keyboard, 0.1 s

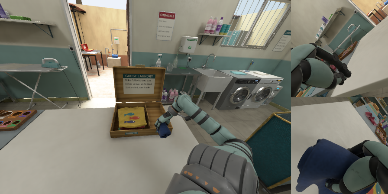R 130 464 399, -2 100 -1, -97 -2 -26, 21, tips 13 23 105, 18 56 105, 4 56 105. L -423 513 -51, -36 82 45, 51 57 -64, 0, tips 12 -43 102, 21 -40 103, 2 -40 105. Base. Head -49 29. Camera 1427, 4 53 85, 100 -7 0

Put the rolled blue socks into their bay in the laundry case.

R> a1 w19 e1 j1 x2
